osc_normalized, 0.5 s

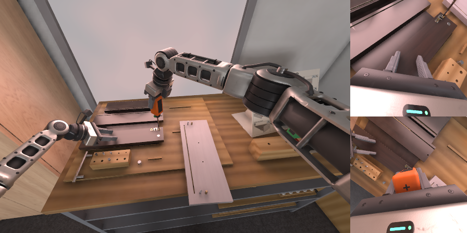R 600 30 207, 24 28 -93, 76 -65 0, 42. L 572 248 55, 42 -61 -67, -83 -56 -1, 44. Base. Camera 122 -10 543, 75 -7 -66, -10 -99 0

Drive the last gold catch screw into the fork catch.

[-0.006, -0.004, 0.080, 0.000, 0.000, 0.000, 0.42, 0.000, 0.000, 0.000, 0.000, 0.000, 0.000, 0.20, 0.000, 0.000, 0.000]
